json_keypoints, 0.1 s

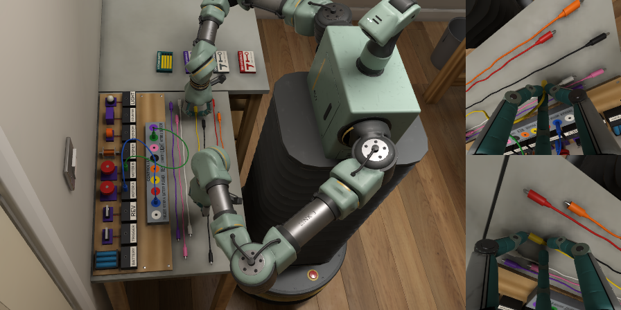R 400 -217 27, 0 -4 -100, 0 100 -4, 30, tips 0 -38 146, 13 8 146, -13 8 146. L 406 151 74, 0 0 -100, 1 100 0, 1, tips 0 11 147, 5 -6 146, -5 -4 146. Base. Camera 534 718 1297, -16 -51 -85, -99 10 12
{"right": {"points": [399.9, -211.9, 146.4, 399.6, -242.0, 27.6, 399.6, -192.5, 25.4], "thumb": [0.0, -37.6, 146.5], "index": [13.2, 8.0, 146.3], "middle": [-13.1, 8.0, 146.5]}, "left": {"points": [405.8, 151.7, 193.9, 406.1, 161.8, 73.9, 405.9, 141.2, 73.9], "thumb": [0.0, 11.2, 147.3], "index": [5.2, -5.5, 146.5], "middle": [-5.0, -3.7, 146.0]}, "base": [0.0, 0.0, 0.000]}

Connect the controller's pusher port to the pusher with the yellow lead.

{"right": {"points": [399.8, -212.3, 138.6, 399.6, -242.3, 19.9, 399.6, -192.8, 17.7], "thumb": [0.0, -37.9, 146.3], "index": [13.3, 8.6, 146.2], "middle": [-12.8, 8.2, 146.4]}, "left": {"points": [405.8, 151.7, 194.0, 406.1, 161.7, 74.0, 405.9, 141.2, 74.0], "thumb": [0.0, -0.2, 141.3], "index": [-5.8, 3.4, 138.5], "middle": [6.1, 3.4, 139.0]}, "base": [0.1, 0.1, 0.000]}
